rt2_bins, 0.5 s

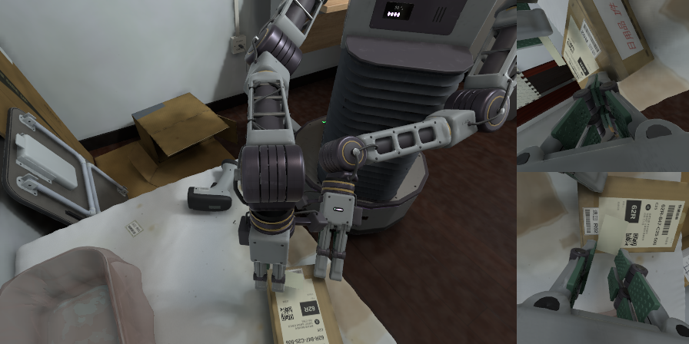R 782 -222 123, 12 6 -99, 98 12 12, 29. L 732 -118 86, 82 6 -57, -57 -1 -82, 0. Camera 991 -193 606, -67 -17 -72, -26 97 1

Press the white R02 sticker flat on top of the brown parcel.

0 128 144 127 187 132 94 203 128 128 126 128 128 128 255
